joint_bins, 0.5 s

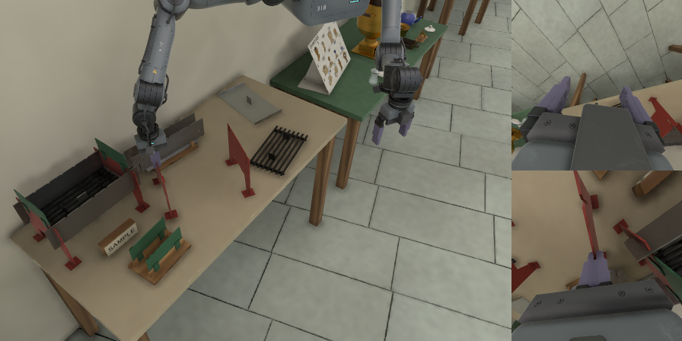R joints -8 96 -43 71 -42 21 -102, 222 -753 952, 0 0 -100, -1 -100 0, 3. L joints 35 -16 -31 77 14 -115 21, 532 -45 1071, 0 0 -100, 0 -100 0, 94. Torso joints 563. Base. Camera 1305 -846 1937, -65 28 -71, 40 92 -1

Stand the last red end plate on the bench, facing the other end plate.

127 119 134 121 123 122 122 0 128 128 128 128 128 128 128 255 128 128 128 128
